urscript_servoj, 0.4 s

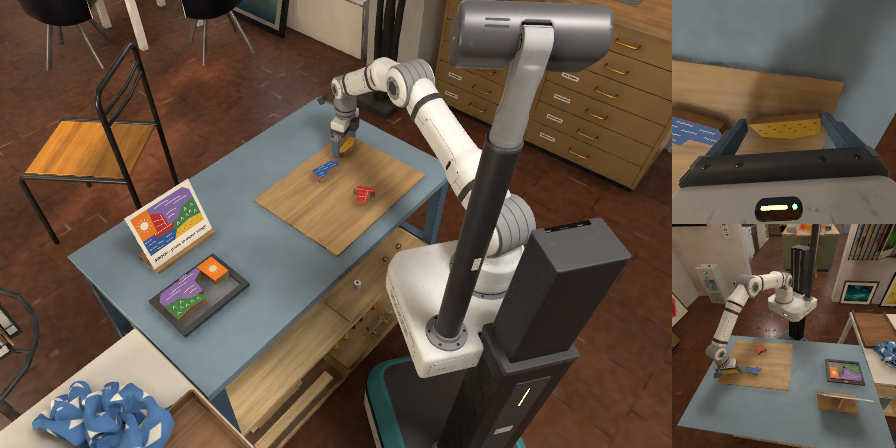R joints -14 65 62 0 53 146, 737 172 34, 0 0 -100, 75 -66 0, 108. Torso joints 545. Base. Camera -584 514 1138, 65 -15 -74, -23 -97 0
servoj([-0.2493, 1.1362, 1.0783, -0.0008, 0.9242, 2.5443])
rq_move(5)
set_torso([0.545])
set_base([0.000, 0.000, 0.0000])

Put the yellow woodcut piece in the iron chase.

servoj([-0.2501, 1.1383, 1.0794, -0.0007, 0.9207, 2.5446])
rq_move(45)
set_base([0.000, 0.000, -0.0001])
